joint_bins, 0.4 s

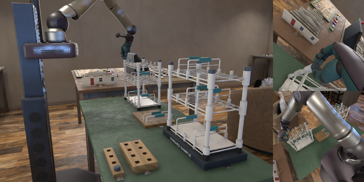R joints -21 55 8 74 -139 -46 80, 538 359 356, 1 0 -100, -12 99 0, 17, tips 15 30 124, 24 62 126, 7 63 125, -10 43 56, -22 42 51. Torso joints 887. Base. Camera 83 -1282 481, 31 92 -23, 95 -32 -1

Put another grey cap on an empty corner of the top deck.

127 126 127 128 128 127 129 59 127 116 130 129 136 129 128 134 129 128 128 128 128 128 128 128 128 128 128
